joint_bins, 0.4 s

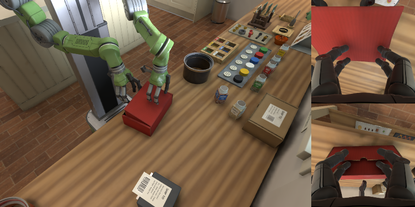R joints -24 -53 68 80 24 -91 -54, 387 -77 86, 31 8 -95, -26 96 0, 68, tips 18 -42 146, 18 42 147, -18 42 147, -18 -42 147. L joints -24 -10 75 27 39 -109 -16, 493 -1 110, 2 -8 -100, -26 96 -8, 68, tips 18 42 147, 18 -42 146, -18 -42 147, -18 42 146. Torso joints 772. Base. Camera 876 -412 727, -44 46 -77, 72 70 0

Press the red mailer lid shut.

159 143 168 93 176 43 136 139 128 128 128 128 128 128 128 128 128 128 129 128 128 131 124 127 127 131 126 137 128 128 128 128 128 128 128 128 128 128 128 128 128 128 128 128
